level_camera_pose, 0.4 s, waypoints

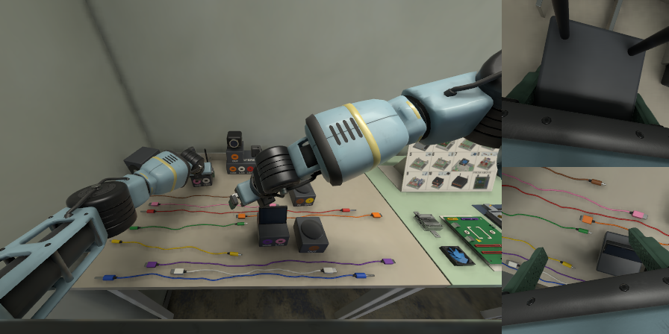R 0 386 320, -23 88 42, 88 0 48, 110. L -237 565 603, -7 85 52, 99 0 13, 90. Base. Head 0 40. Camera 590, 0 64 76, 100 0 0
R500597330477588542588500548110 L441641401493585552599500513090 B500500500 E500500

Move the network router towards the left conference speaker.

L441642401493585552599500514110
